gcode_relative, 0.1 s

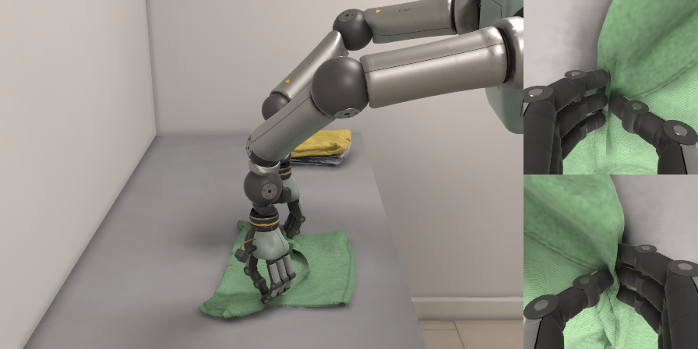R 569 -195 23, -2 -1 -100, -89 -46 2, 2, tips 0 -7 141, 23 11 145, 0 12 145, -23 11 145. L 571 108 24, -1 1 -100, 85 -52 -1, 0, tips 0 7 141, 23 -11 144, 0 -11 145, -23 -11 144. Base. Camera 398 1457 763, 12 -93 -33, -99 -12 -3

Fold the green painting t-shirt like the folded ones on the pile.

T1 G91 G1 X0.0 Y0.0 Z0.0 A0.0 B0.0 C0.0 S0.0
T1 M100 (thumb) 0.0 1.4 -0.5
T1 M100 (index) 0.0 -1.7 -0.1
T1 M100 (middle) 0.0 -1.2 -0.2
T2 G91 G1 X0.7 Y-0.6 Z0.2 A0.0 B0.0 C0.0 S0.2
T2 M100 (thumb) 0.0 -1.0 -0.5
